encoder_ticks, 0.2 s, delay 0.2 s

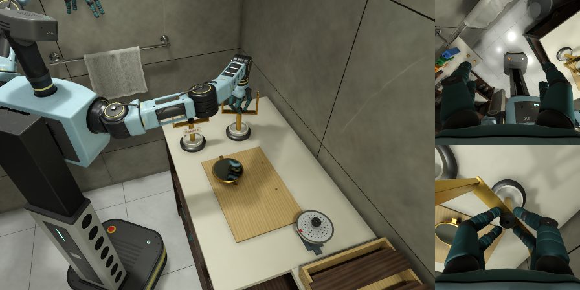R joints 101 61 -108 59 -81 86 -159, 530 -509 150, 0 0 -100, 91 -42 0, 18, tips 19 -17 131, 19 17 131, -19 17 131, -19 -17 131. L joints 145 7 -131 40 -33 115 -65, 492 147 514, 0 0 -100, 0 -100 0, 112, tips 19 66 131, 19 -66 131, -19 -66 131, -19 66 131. Torso joints 731. Base. Camera -524 -781 986, 67 24 -70, 33 -94 -1
3197,2741,821,2715,1125,3023,243,18,19,-17,131,19,17,131,-19,17,131,-19,-17,131,3699,2128,557,2503,1667,3361,1314,112,19,66,131,19,-66,131,-19,-66,131,-19,66,131,731,0,0,2048

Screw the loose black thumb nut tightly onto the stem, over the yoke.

3195,2738,823,2712,1125,3026,220,16,19,-14,131,19,14,131,-19,15,131,-19,-15,131,3699,2128,557,2503,1667,3361,1314,112,19,66,131,19,-66,131,-19,-66,131,-19,66,131,731,0,0,2048
